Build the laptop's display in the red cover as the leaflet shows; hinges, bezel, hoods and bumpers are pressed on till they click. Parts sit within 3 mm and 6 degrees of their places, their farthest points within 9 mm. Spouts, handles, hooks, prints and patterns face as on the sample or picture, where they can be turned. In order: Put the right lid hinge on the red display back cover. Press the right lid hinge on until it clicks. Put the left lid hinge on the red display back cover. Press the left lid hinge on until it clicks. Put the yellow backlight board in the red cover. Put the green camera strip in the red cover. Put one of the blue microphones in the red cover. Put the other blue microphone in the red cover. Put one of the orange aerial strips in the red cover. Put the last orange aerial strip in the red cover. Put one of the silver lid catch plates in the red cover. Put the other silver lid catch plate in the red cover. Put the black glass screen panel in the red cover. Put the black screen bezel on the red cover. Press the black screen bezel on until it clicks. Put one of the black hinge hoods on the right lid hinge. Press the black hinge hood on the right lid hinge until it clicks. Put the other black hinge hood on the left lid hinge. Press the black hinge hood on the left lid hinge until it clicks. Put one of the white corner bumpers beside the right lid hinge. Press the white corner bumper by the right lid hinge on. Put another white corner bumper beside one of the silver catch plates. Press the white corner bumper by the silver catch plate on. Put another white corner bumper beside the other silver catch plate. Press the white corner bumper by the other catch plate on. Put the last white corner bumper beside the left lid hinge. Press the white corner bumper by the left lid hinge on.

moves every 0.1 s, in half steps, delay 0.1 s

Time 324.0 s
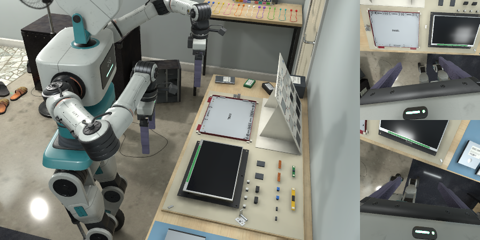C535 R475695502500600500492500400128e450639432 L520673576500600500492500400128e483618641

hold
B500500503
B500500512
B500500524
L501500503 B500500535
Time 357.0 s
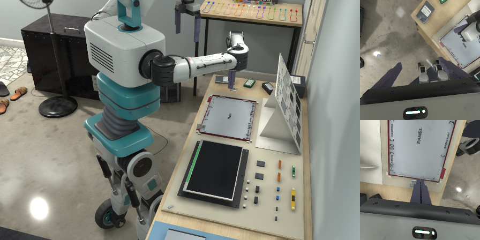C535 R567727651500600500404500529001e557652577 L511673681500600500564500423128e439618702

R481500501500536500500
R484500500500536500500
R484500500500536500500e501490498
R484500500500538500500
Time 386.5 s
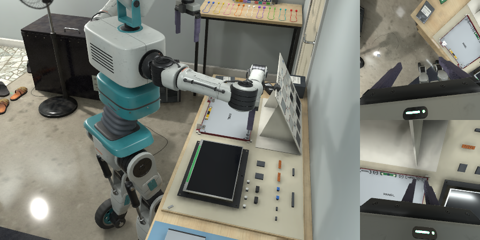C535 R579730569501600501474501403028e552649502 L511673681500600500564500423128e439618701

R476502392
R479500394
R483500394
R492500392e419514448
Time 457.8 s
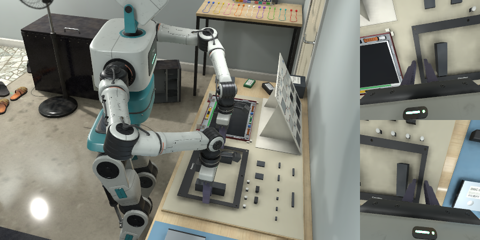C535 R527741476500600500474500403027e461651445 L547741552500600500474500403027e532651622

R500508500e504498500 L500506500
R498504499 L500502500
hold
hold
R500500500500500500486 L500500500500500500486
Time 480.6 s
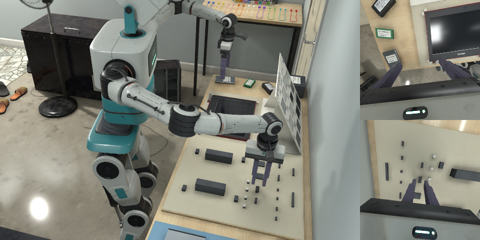C535 R575736490500600500404500526027e504652471 L560714667500600500474500403128e497640707

hold
R500502500
hold
hold
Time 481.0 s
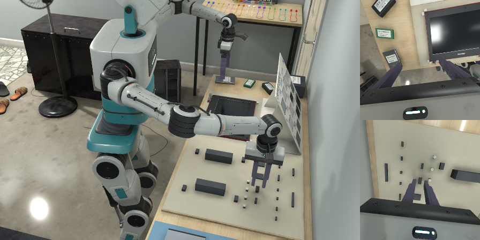C535 R575737490500600500404500526027e504652471 L560714667500600500474500403128e497640707

hold
R502510501
R501522503
R499524502
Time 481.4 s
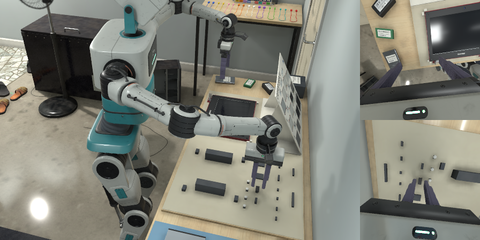C535 R575739490500600500404500526027e504653471 L560714667500600500474500403128e497640707

R500518500
R500510500
hold
hold
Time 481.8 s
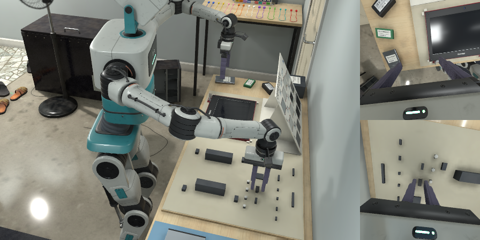C535 R575742490500600500404500526027e505655472 L560714667500600500474500403128e497640707

R500500500500500500482
hold
hold
hold
hold
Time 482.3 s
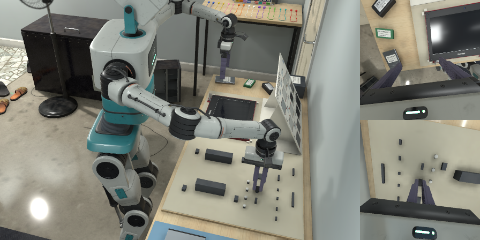C535 R575742490500600500404500526012e505655472 L560714667500600500474500403128e497640707

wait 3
R500484500
R501464503
R497444517
R494440536500504500500
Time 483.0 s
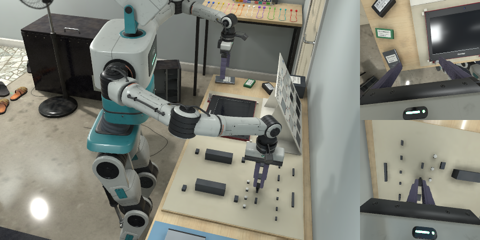C535 R575737491500600500404500526012e504653471 L560714667500600500474500403128e497640707

R491460566500508500500
R489486590502510501500
R487500601502512501500
R486500602500512500500
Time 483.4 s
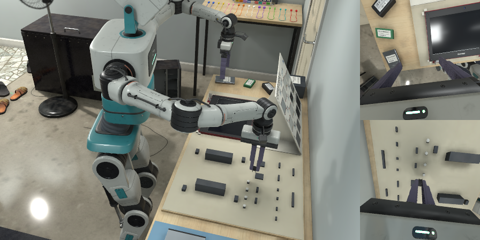C535 R572730507500600500405500532012e506649472 L560714667500600500474500403128e497640707

R484500601500512500500
R485500600500512500500
R487502601502512501500
R487502601502512501500e531496554
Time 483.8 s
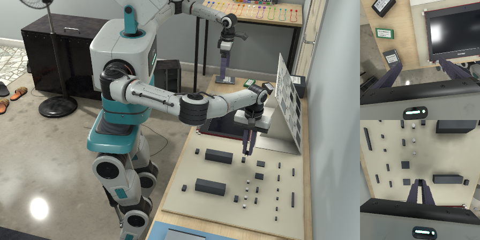C535 R569730529500600499409500541012e512648481 L560714667500600500474500403128e497640707

R487500601500512500500
R487500601501512498500
R485500600501512498500
R485500600502512501500
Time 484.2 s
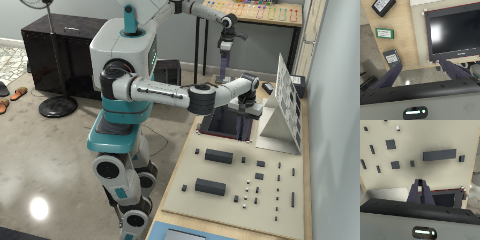C535 R566730552500600500413501550012e518648493 L560714667500600500474500403128e497639707

R486500602502512501500
R486500602500512500500
R487500601501512498500
R488500599501512498500
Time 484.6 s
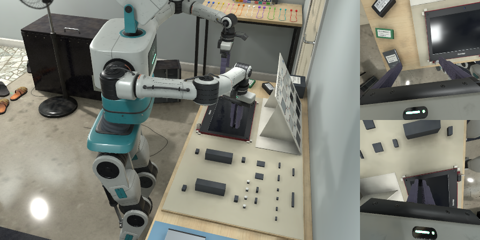C535 R562730574500600499418500558012e522649510 L560714667500600500474500403128e497639707

R487500596501510498500
R489500590500510500500
R491500569500508500500
R493500544501504498500
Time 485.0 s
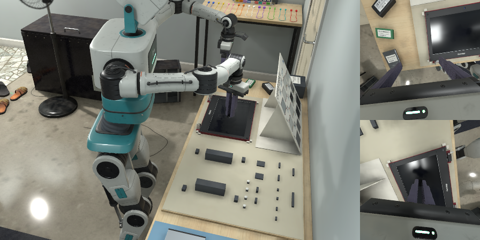C535 R559730595500600499423500564012e523650529 L560714667500600500474500403128e497639707

R498500520503502499500
R500500504
hold
hold
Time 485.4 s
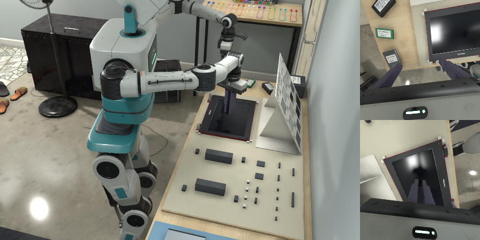C535 R559730599500600500424500565012e522651534 L560714667500600500474500403128e497639707

B500500504
B500500515
B500500530
R498500503 L498500503 B500500545
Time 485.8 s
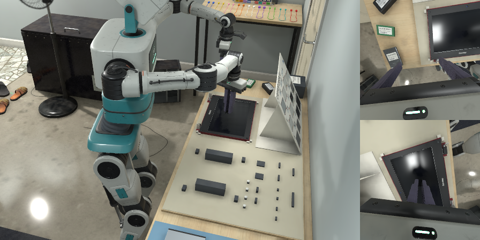C535 R558730602500600500422500563012e523651535 L557714671500600500477500403128e494639708

B500500557
B500500565
B500500568
L499500502 B500500568
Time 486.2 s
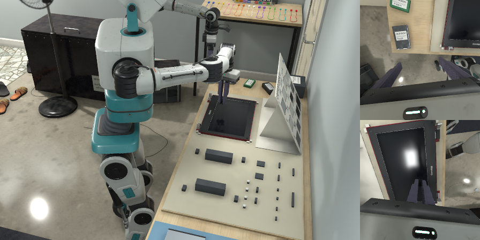C535 R553730624500600500412500548012e530651550 L539714691500600500495500400128e472639716

B500500564
B500500556
L501500498 B500500544
L502500497500500500500 B500500530
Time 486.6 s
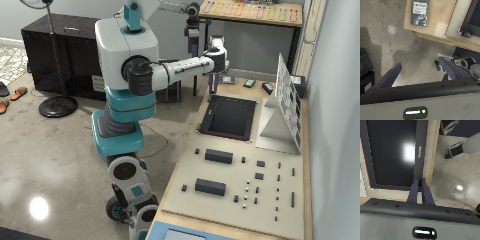C535 R543730644500600500405500531012e534651569 L517714708500600500514500401128e445640720

B500500514
R503500499 L504500497
hold
R501500498
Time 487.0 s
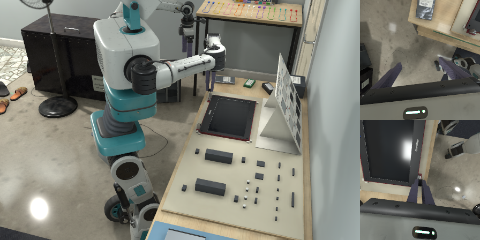C535 R541730648500600500404500527012e535651574 L512714711500600500517500402128e438640720

hold
hold
hold
R500518500
R500534500
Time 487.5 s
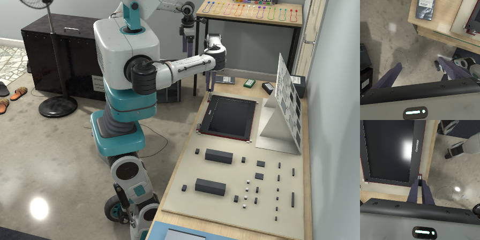C535 R541730648500600500404500527012e535651574 L512714711500600500517500402128e438639720

R500536500
R502532501
R502522501
R500512500
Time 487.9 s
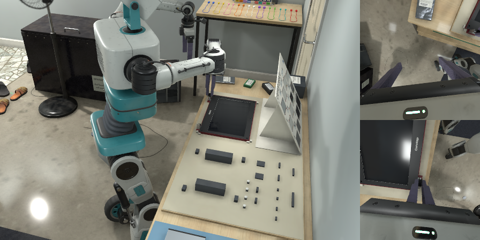C535 R541737648500600500404500527012e534655575 L512714711500600500517500402128e438639720

R500506500
hold
hold
hold
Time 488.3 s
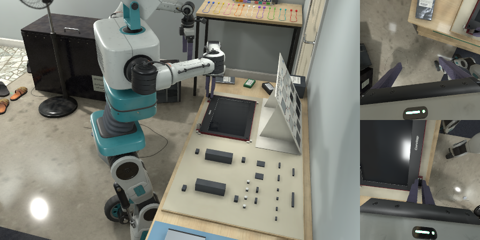C535 R541739648500600500404500527012e534656575 L512714711500600500517500402128e438639720

R500500500
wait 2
R499508502
R501514503
R501514503
R500510500
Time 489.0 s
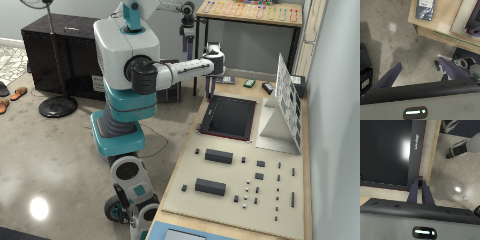C535 R541741649500600500404500527012e534657575 L512714711500600500517500402128e438639720

R498508499
R500506500
R500504500
hold
hold
